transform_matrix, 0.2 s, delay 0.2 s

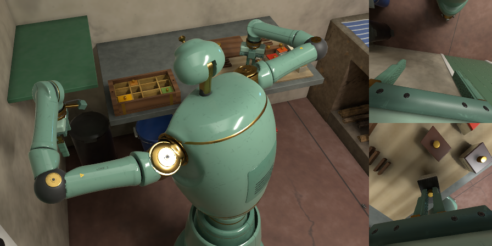R 267 -557 89, 0 0 -100, -91 -42 0, 12. L 454 348 229, 0 0 -100, -76 65 0, 110. Base. Camera -369 694 1124, 45 -53 -72, -77 -63 -2
right matrix: 0.422 -0.907 0.003 0.267 -0.907 -0.422 -0.003 -0.557 0.004 -0.002 -1.000 0.089; gripper: 0.012
left matrix: -0.645 -0.764 -0.002 0.454 -0.764 0.645 0.003 0.348 -0.001 0.004 -1.000 0.229; gripper: 0.110
base: 0.000 0.000 0.000

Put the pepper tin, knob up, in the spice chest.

right matrix: 0.372 -0.928 0.004 0.303 -0.928 -0.372 -0.005 -0.511 0.007 -0.002 -1.000 0.148; gripper: 0.000
left matrix: -0.645 -0.764 -0.002 0.455 -0.764 0.645 0.003 0.348 -0.001 0.004 -1.000 0.228
